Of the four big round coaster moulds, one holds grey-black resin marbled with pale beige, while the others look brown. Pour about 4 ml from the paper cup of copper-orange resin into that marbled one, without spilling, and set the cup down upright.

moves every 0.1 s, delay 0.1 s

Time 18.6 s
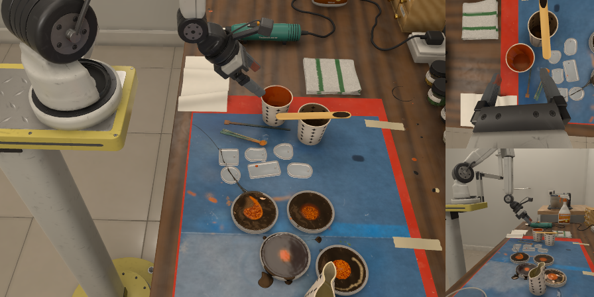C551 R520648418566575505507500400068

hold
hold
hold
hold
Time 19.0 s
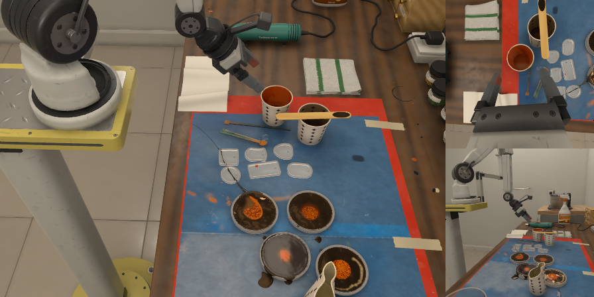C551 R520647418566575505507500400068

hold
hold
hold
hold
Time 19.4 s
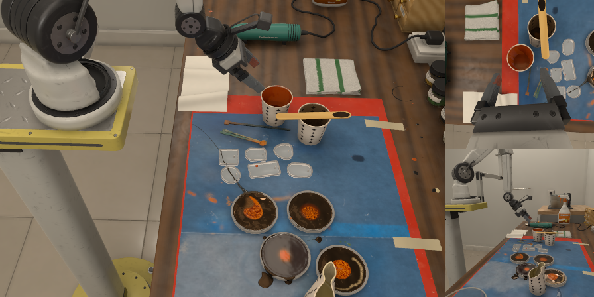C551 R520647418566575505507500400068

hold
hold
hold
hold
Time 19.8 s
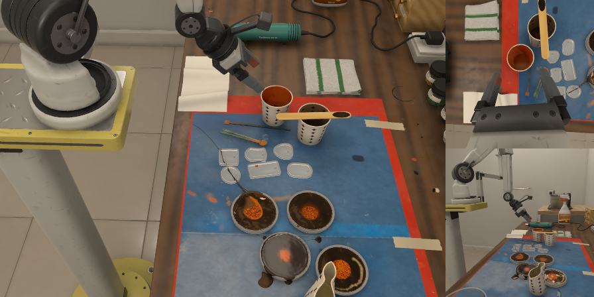C551 R520647418566575505507500400068

hold
hold
hold
hold
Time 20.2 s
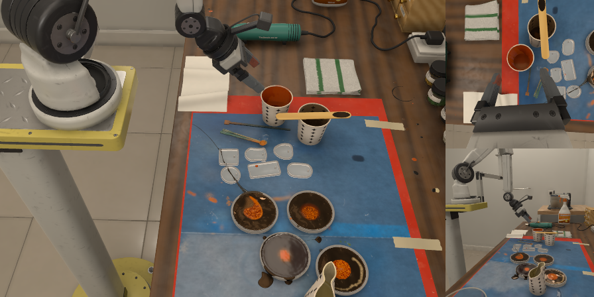C551 R520647418566575505507500400068

done
